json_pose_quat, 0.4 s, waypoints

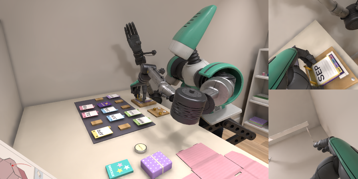R 451 -113 394, 27 88 39, 20 -45 87, 96, tips 15 -12 123, 21 106 124, 4 106 125, -13 107 122, -28 104 102. L 426 -33 30, -1 -2 -100, -34 94 -1, 56, tips 15 -10 125, 24 -81 126, 6 -81 125, -10 -41 61, -21 -40 55. Base. Camera 578 820 362, -13 -94 -31, -99 13 -1
{"right": {"position": [0.451, -0.113, 0.394], "rotation": [0.012, -0.171, -0.526, -0.833], "gripper": 0.096, "thumb": [0.015, -0.012, 0.123], "index": [0.021, 0.106, 0.124], "middle": [0.004, 0.106, 0.125], "ring": [-0.013, 0.107, 0.122], "little": [-0.028, 0.104, 0.102]}, "left": {"position": [0.426, -0.033, 0.030], "rotation": [0.008, 0.171, -0.985, 0.007], "gripper": 0.056, "thumb": [0.015, -0.010, 0.125], "index": [0.024, -0.081, 0.126], "middle": [0.006, -0.081, 0.125], "ring": [-0.010, -0.041, 0.061], "little": [-0.021, -0.040, 0.055]}, "base": [0.000, 0.000, 0.000]}

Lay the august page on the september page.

{"left": {"gripper": 0.071, "thumb": [0.015, -0.004, 0.125], "index": [0.024, -0.090, 0.126], "middle": [0.006, -0.090, 0.125], "ring": [-0.010, -0.040, 0.064], "little": [-0.021, -0.039, 0.057]}}
